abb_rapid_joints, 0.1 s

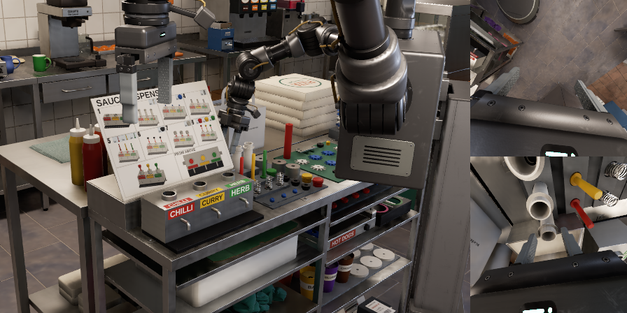R joints 94 55 -122 79 -48 17 58, 564 -454 121, 14 26 -96, -87 48 0, 48. L joints -6 142 9 102 -74 50 117, 387 501 523, 0 0 -100, 0 100 0, 110. Torso joints 920. Base. Camera 23 1252 746, 27 -90 -34, -95 -30 3
T_ROB_R: MoveAbsJ [93.7,55.1,-121.7,79.4,-47.8,16.7,57.6], vmax, fine, tool0;
T_ROB_R: g_MoveTo 48.0;
T_ROB_L: MoveAbsJ [-5.5,142.2,8.8,102.5,-74.5,50.2,116.8], vmax, fine, tool0;
T_ROB_L: g_MoveTo 110.0;
Set_torso [920.1];
Set_base [0.0,0.0,0.0];

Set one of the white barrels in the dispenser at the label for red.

T_ROB_R: MoveAbsJ [93.7,55.1,-121.7,79.3,-47.8,16.8,57.5], vmax, fine, tool0;
T_ROB_R: g_MoveTo 26.0;
